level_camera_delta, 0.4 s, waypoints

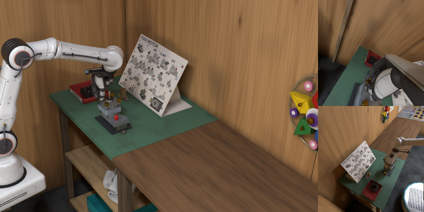R -258 1088 2006, -2 100 4, -41 -4 91, 7, tips 21 50 175, 35 79 178, 9 78 176, -14 58 85, -30 57 76. Camera 1217, 1 49 87, 100 -2 0

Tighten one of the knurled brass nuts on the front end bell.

R500501499500534499493t504529488i495483493m499488494r499501496l500501496
